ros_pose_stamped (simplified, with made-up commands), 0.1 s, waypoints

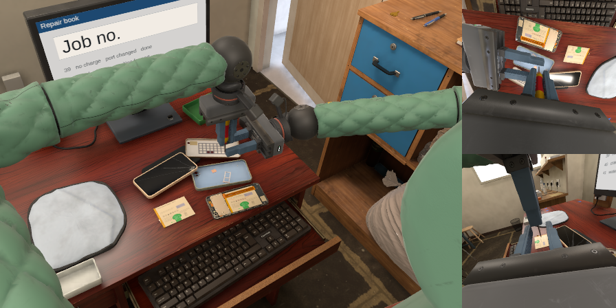R 672 -170 150, 12 99 -2, 99 -12 0, 28. L 672 -165 178, 0 0 -100, 12 99 0, 13. Base. Camera 95 211 824, 58 -40 -71, -53 -85 4
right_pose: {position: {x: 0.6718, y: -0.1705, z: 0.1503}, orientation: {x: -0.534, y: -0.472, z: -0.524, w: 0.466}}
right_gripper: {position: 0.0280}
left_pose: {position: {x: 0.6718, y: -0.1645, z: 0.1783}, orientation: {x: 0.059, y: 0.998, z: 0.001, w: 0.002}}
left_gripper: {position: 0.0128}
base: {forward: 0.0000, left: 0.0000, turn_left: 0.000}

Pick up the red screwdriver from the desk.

right_pose: {position: {x: 0.6722, y: -0.1730, z: 0.1496}, orientation: {x: -0.534, y: -0.472, z: -0.524, w: 0.466}}
left_pose: {position: {x: 0.6718, y: -0.1644, z: 0.1787}, orientation: {x: 0.058, y: 0.998, z: -0.001, w: -0.002}}
left_gripper: {position: 0.0000}
base: {forward: 0.0004, left: -0.0002, turn_left: 0.000}
